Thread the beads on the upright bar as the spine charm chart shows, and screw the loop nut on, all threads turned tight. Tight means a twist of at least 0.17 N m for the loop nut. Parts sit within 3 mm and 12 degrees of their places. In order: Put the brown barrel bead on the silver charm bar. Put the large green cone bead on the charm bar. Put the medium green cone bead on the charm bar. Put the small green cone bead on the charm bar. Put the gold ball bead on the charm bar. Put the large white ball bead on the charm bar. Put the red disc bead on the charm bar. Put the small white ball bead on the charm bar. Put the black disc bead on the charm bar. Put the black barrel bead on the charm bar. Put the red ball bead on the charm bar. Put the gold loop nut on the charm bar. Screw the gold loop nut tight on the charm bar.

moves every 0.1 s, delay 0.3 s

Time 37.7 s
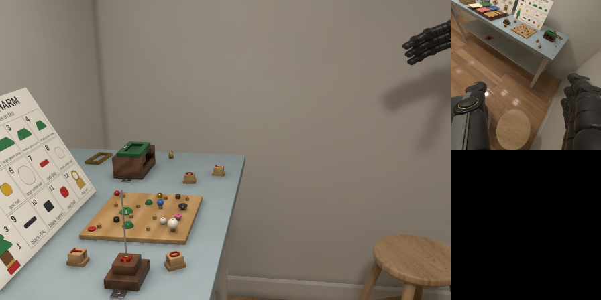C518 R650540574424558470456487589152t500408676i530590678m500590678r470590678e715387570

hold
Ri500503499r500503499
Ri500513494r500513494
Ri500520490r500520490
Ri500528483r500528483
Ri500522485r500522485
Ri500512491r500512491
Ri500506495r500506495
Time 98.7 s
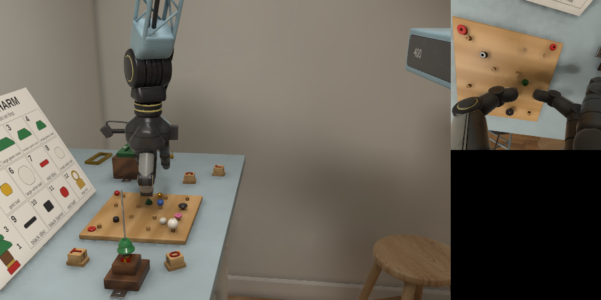C518 R457605493499600502498497600026t500474658i530622659m500523660r470622659e498440441

hold
hold
R500501500
hold
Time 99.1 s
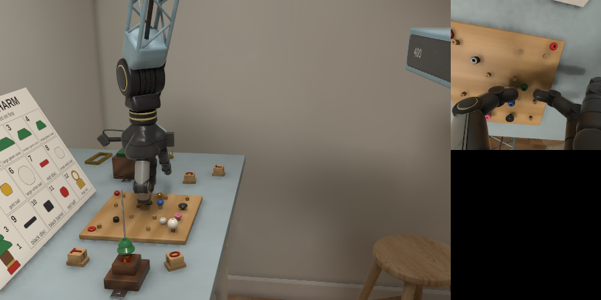C518 R457609493501600503500497600026t500474658i530622659m500523660r470622659e496444440

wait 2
R501501500
R501506500
R500509500
R500510500
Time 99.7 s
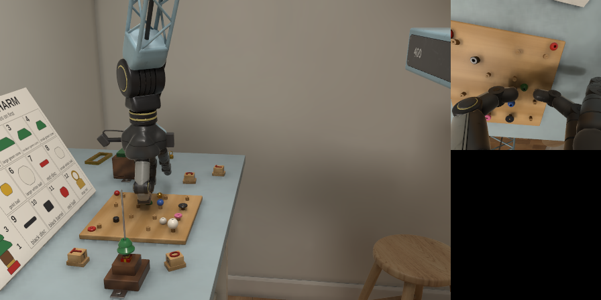C518 R457609493500600503500497600026t500474658i530622659m500523660r470622659e496444440

R500508500
R500506499
R500504499
R500503499
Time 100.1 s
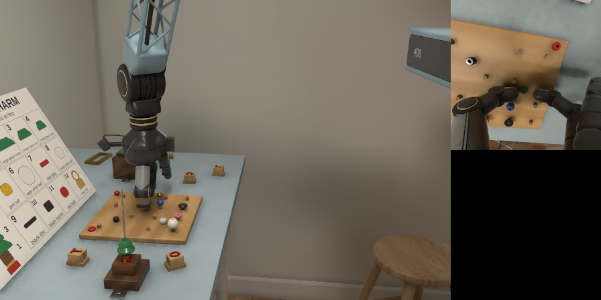C518 R457612493501600503500497600026t500474658i530622659m500523660r470622659e495447441

hold
R500502500t500499502
Rt500501501i500502498m500497500r500503497
R500501500t500504501m500495500
hold
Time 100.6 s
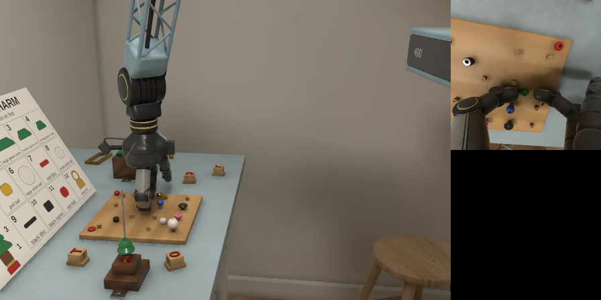C518 R457613493500600503500497600025t500475657i530622659m500523660r470622659e495447441

Rm500495500r500503497
R501501501t500503501m500495500
Rm500495500
Rt500503501m500495500
Rt500504500m500495500
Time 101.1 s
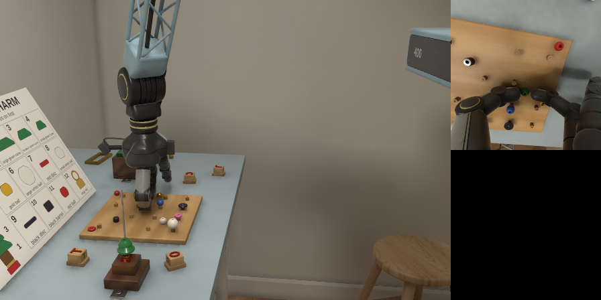C518 R457613493500600503500497600017t500478657i530621660m500518660r470621660e495447441

Rt500499500m500499499
R500501500t500500499i500501499m500498498r500502498
Ri500499500r500500499
Rt500502500i500499501m500497499r500499500
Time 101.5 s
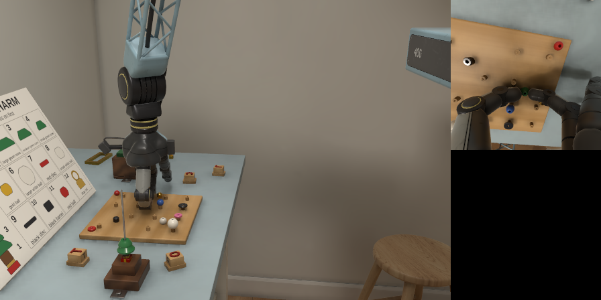C518 R457613493500600503500497600011t500480658i530621660m500514661r470621660e495447441

hold
hold
Ri500501499r500504497
Rt500503499i500499501m500495497r500504497
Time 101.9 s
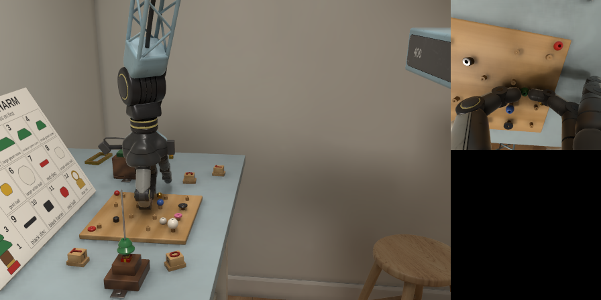C518 R457613493500600503500497600011t500480657i530618663m500514660r470616664e495447441

R500499500i500496503m500494497r500500499
R500496500i500494505m500493497r500496503
R500490500i500493505r500494504
R500482499500500501500t500504498i500493505m500494497r500492505
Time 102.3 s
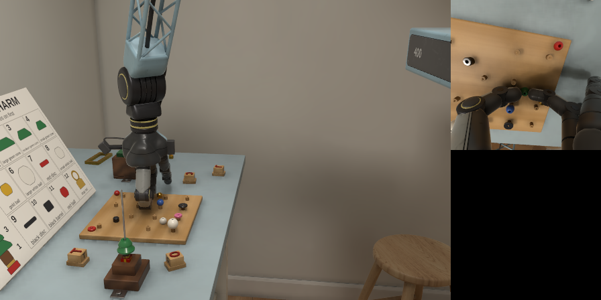C518 R457613493500600503500497600011t500480658i530619662m500514660r470617663e495447441

R502474496500499503500
R504472494500497506500i500495503r500492505
R505476492499496508500i500496503r500492504
R506483491499496510500e519464530
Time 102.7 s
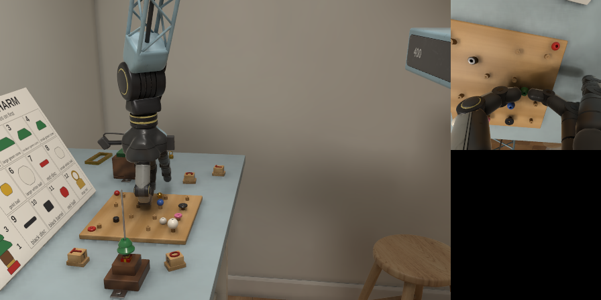C518 R457608493499600503500497600011t500480658i530611668m500514660r470609669e498440441

R507487490499496510500i500497502r500495502
R506491492499496508500t500504498i500502499r500496502
R504494495499497505500
R502496496499498504500i500502499
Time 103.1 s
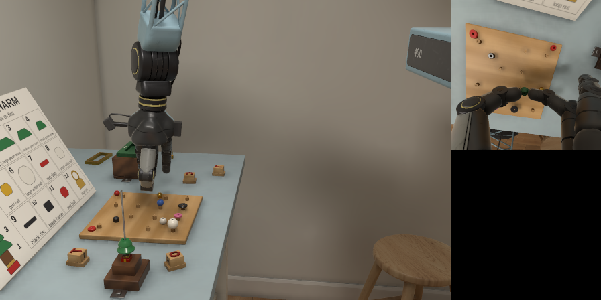C518 R458599489487599502495497600010t500480658i530607671m500513660r470600673e505426452

R503497495499498504500
R504496497499498504500i500500499
R504496497499498504500
R503497496499498504500
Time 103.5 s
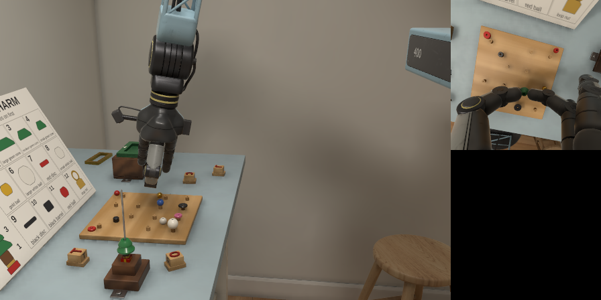C518 R459597486479598501491497600010t500480658i530609670m500513660r470597675e511420468

R504498496499498503500
R503496496498498504500
R502494493498497505500
R504492493498497507500
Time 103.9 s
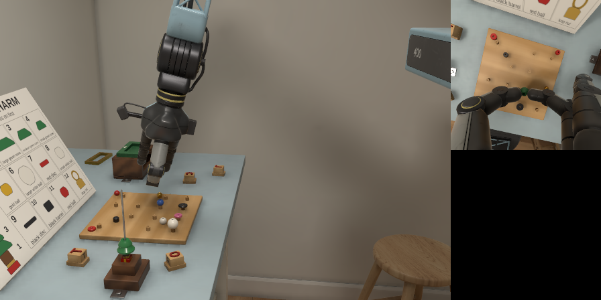C518 R461595485474597500488497599010t500480658i530603673m500513660r470597675e519420488

R504492491498496507500
R504492491498496508500e528513546
R504493489498495508500
R507489485497493510500e529515541
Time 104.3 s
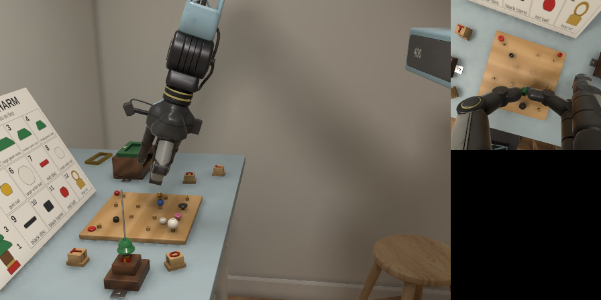C518 R462592482467594498485497599010t500480658i530603673m500513660r470597675e530423509

R508484479496490512500e533515542
R509478469495486512500e531510534
R508474461496483509500e523501520
R505474460498483503500e506484493
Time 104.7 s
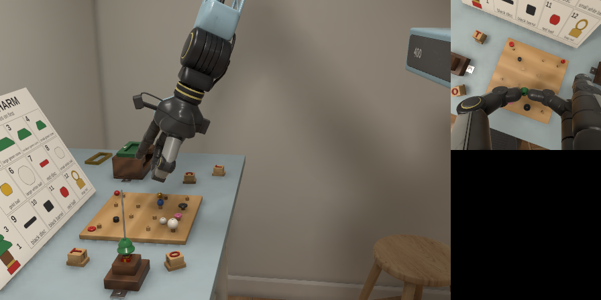C518 R463589478458591493478497598010t500480658i530603673m500513660r470597675e538426519

R502478463500484497500e489468466
R500482468502486494500e480459447
R499487476503490493500
R499491484504493493500
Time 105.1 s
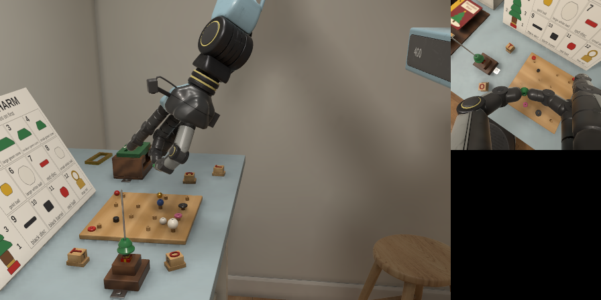C518 R466579464451585480458497591010t500480658i530603673m500513660r470597675e546425526

R498493488504495493500
R498493487504495494500
R498493487504496494500
R498494489504496494500
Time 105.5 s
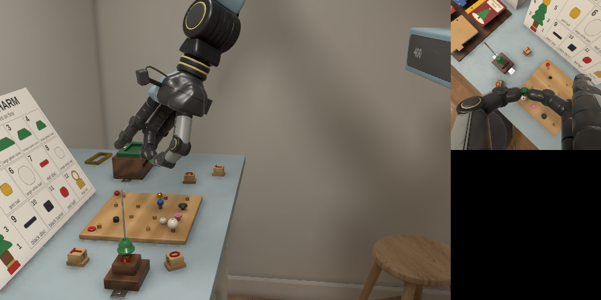C518 R467573453463590477444498583010t500480658i530603673m500513660r470597675e536408499

R497495490504496494500
R498496490505496494500
R498496490505497494500
R497495490505497495500e493492449
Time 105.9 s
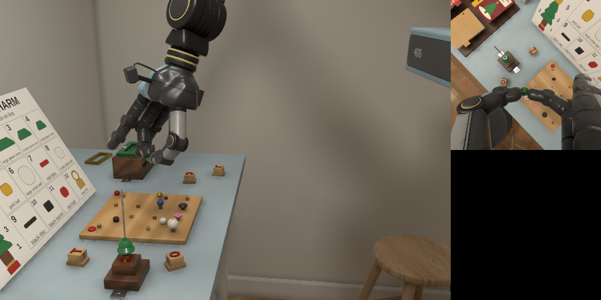C518 R466571449470593479440499580010t500480658i530603673m500513660r470597675e532402484

R498496489506497494500e494495451
R498496489506496493500
R497496488507496493500
R497497488507496493500e495501454
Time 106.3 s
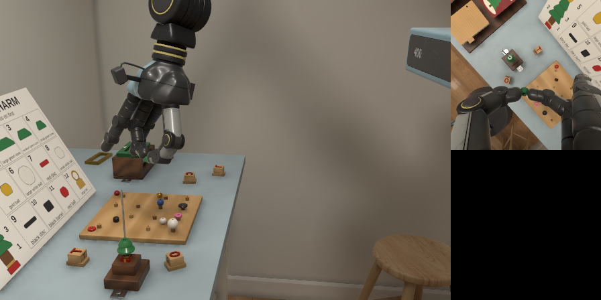C518 R465569445478596483436499577010t500480658i530603673m500513660r470597675e529398463

R497498486507496493500e494504456
R497501483508496492500e493507455
R497504482508496492500e492510458
R497508484507497494500e492512468
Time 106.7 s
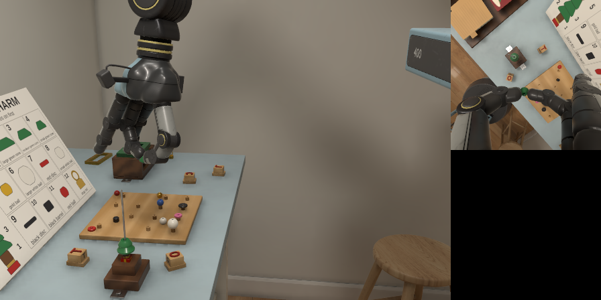C518 R465568440489599491431499572010t500480658i530603673m500513660r470597675e526397441

R499508490504498497500e493510480
R500505495t500505497m500495498e497505489
Re499502496
hold
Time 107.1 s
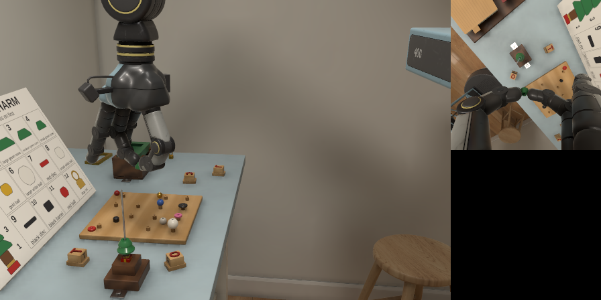C518 R464569434498600500428499569010t500480658i530603673m500513660r470597675e524401430

hold
hold
hold
hold
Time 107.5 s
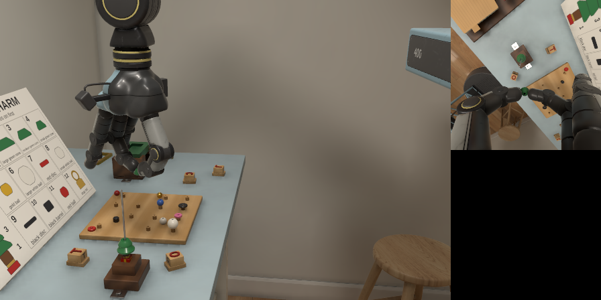C518 R464571433499600501427499569010t500481658i530603673m500514661r470597675e523402427

hold
R496500494
R492500486
R489500478
R489501476
R491503481
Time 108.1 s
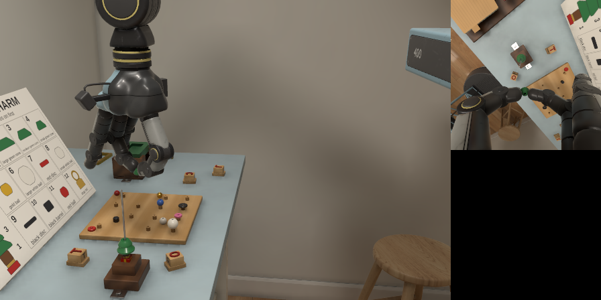C518 R463571431499600501427499569010t500481658i530603673m500514661r470597675e523402426

R494506489
R497505495
R499502498
hold
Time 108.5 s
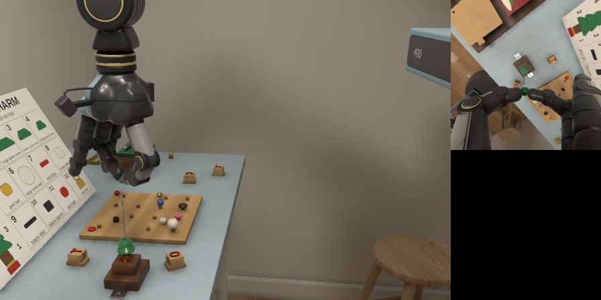C518 R459572423499600501427499569010t500481658i530603673m500514661r470597675e521405420

hold
R500500500
R500502500
R500504500
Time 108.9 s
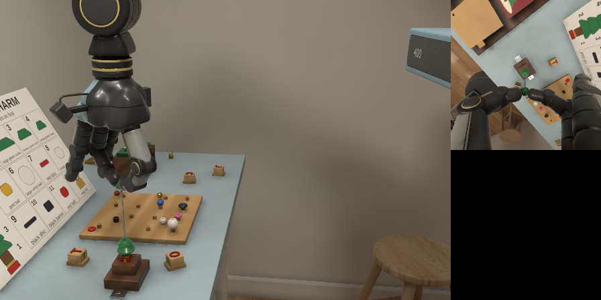C518 R458573422499600501427499569010t500481658i530603673m500514661r470597675e521406420

R500506501
R500506500
R500505500
R500505500
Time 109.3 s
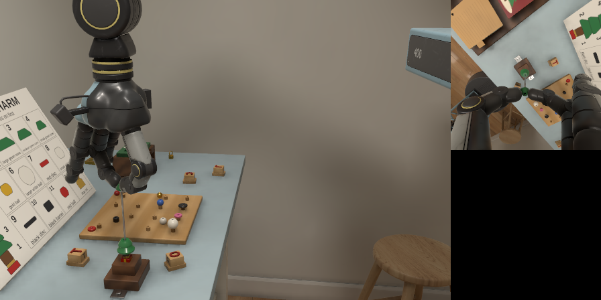C518 R458574422499600501427499569010t500481658i530603673m500514661r470597675e520407420

hold
hold
hold
R501508500
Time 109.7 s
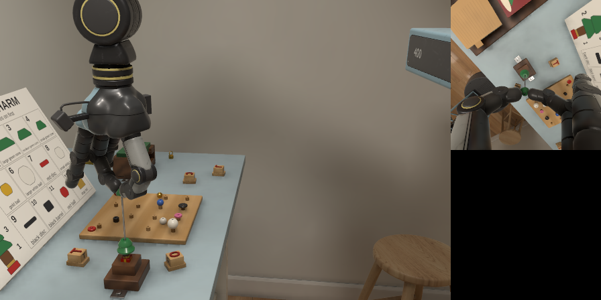C518 R458576422499600501427499569010t500481658i530603673m500514661r470597675e519408420

R500517500
R500527500
R500531501
R501532501
R500529500
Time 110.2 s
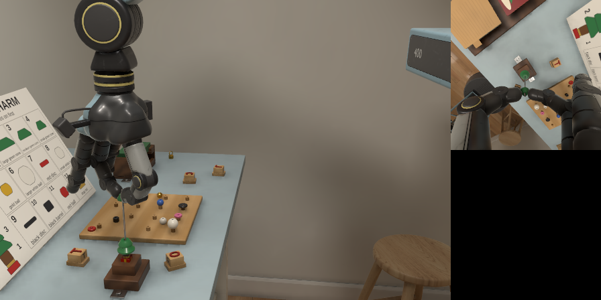C518 R458580422499600501427499569010t500481658i530603673m500514661r470597675e516412420

R500522500t500503498m500493496
R501516500t500503499i500505497m500495497
R500508500t500501499i500502499m500498499
R500503500t500499500i500499500m500501500
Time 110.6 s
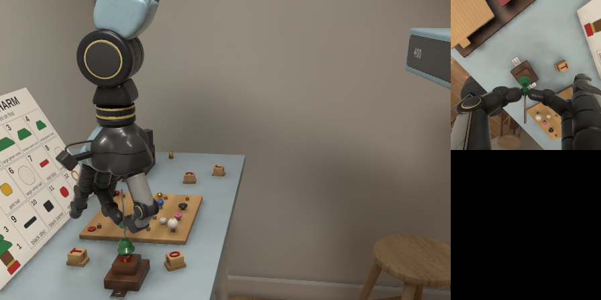C518 R458593422500600501427499569010t500481658i530603673m500514661r470597675e510421420

Ri500498501
Rt500499500m500502500
Rt500497500i500506496m500505500r500509495
Rt500494500i500514490m500508499r500518489
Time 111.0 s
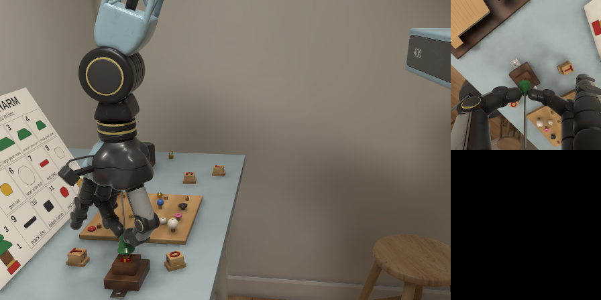C518 R458596422499600501427499569010t500480658i530604673m500514661r470597675e509422420

Rr500520488
Rt500497500i500514490r500517488
Ri500510492m500502500r500511492
Ri500507494r500507494
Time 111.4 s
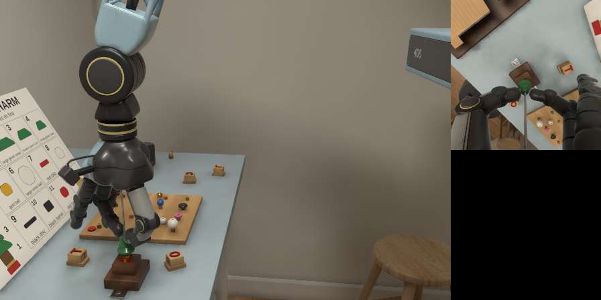C518 R458596422499600501427499569017t500478658i530608670m500518661r470605671e509422420

Ri500504496
hold
Rr500501499
Ri500501499r500501499
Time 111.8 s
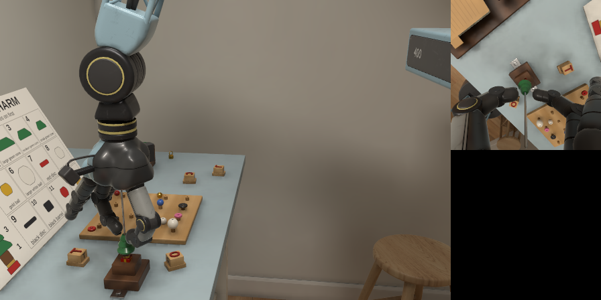C518 R458596422499600501427499569024t500475657i530622659m500522660r470623659e509422420

R501499501
R503493504
R507486507
R511477511
R514472515t500502500m500499500
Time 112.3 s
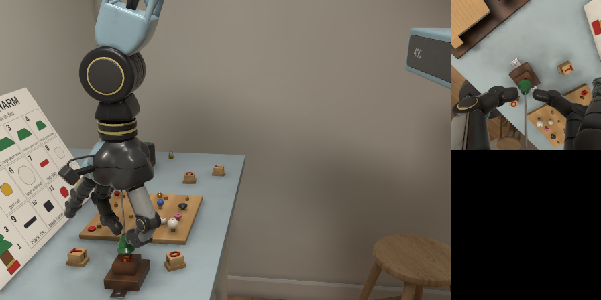C518 R458596422499600501427499569024t500475658i530624657m500522660r470624657e509422420

R516468520498502502500i500499502m500497499r500499502
R517468524496504504500i500501500m500499500r500501500
R513478522494505506500
R509490517493505506500
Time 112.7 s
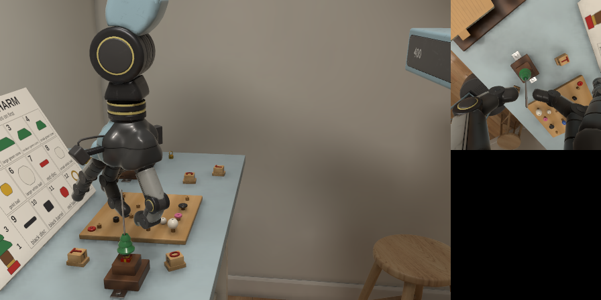C518 R463586427498600501427498569023t500475658i530624657m500522660r470625657e516411426

R506498514493506506500
R504499513494506507500
R504499513494506508500
R504500512494506508500
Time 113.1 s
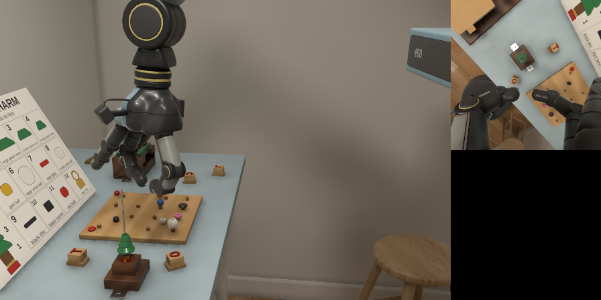C518 R468579435490599493432498574021t500476657i530624658m500521660r470625657e521403444

R504501513494506507500
R504501513495506507500
R503501513495506508500
R503501513494506508500
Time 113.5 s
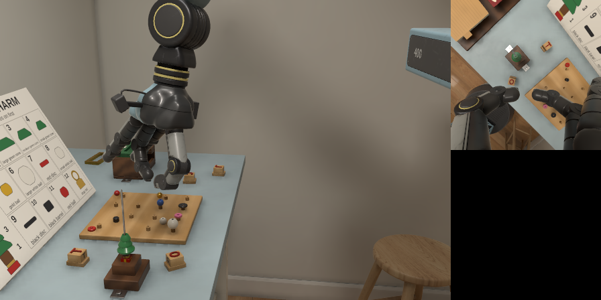C518 R469578440479597487439497579021t500476657i530624658m500521660r470625657e524403463

R504502516494508509500e512515558
R504503518494510512500e513518556
R505504520494511513500e512521553
R504505523494513514500e511524550
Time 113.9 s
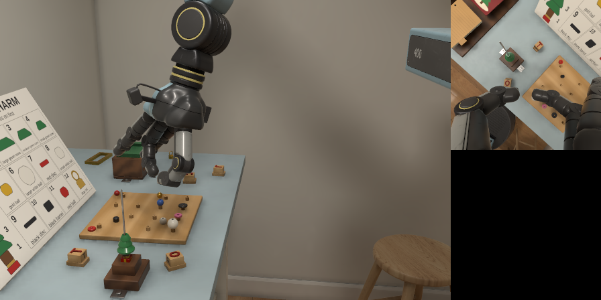C518 R470578445467593483447497585021t500477657i530624658m500521660r470625657e528407484

R503506526495514514500e509526546
R503508527496515513500
R501509529498517511500
R500510530499518508500
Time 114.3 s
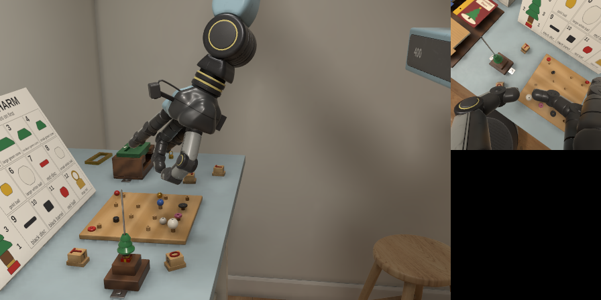C518 R471579453451586483460495592021t500477657i530624658m500521660r470625657e531413498

R498511530500519506500
R496512532501520503500
R495513533502520500500
R494514532502520497500
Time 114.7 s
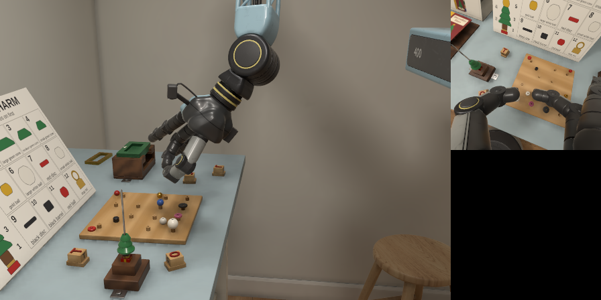C518 R471583466435576495486494599021t500477657i530624658m500521660r470625657e532425513

R492514530501519494500
R491514528500518492500
R491515528499518490500
R491516526498517489500
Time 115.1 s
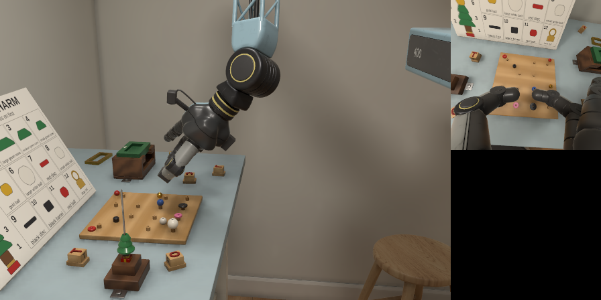C518 R469587478436576512510493599021t500477657i530624658m500521660r470625657e529428512

R490516525497516489500
R490517524496516488500
R490518522496514488500
R491519518496512490500
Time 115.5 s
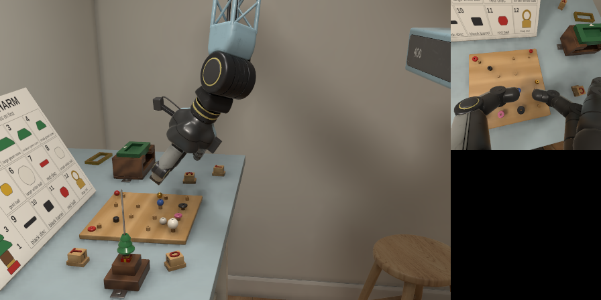C518 R465595491453584525536492593021t500477657i530624658m500521660r470625657e523428503

R493518514496509492500
R495517510497506495500
R497514505499503497500
R500509502
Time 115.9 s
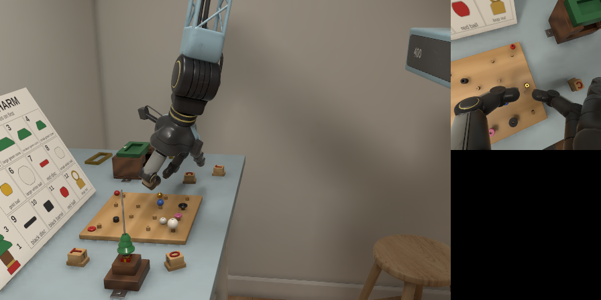C518 R463602499469591527550491586021t500477657i530624658m500521660r470625657e517429495

hold
hold
R500500500
hold
